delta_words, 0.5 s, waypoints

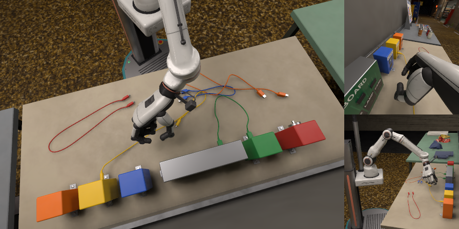R -82 604 108, 10 87 -48, -98 0 -21, 15, tips 24 41 155, 24 93 156, 9 62 105, -14 57 94, -31 56 85. Base. Camera 1510, -4 94 33, 100 4 0

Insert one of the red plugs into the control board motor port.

R left 59 up 25 away 48 tipaway 14 ccw 30 tipleft 5 close 1t500499500i500500500m500500501r500500500l500501500 B500500500
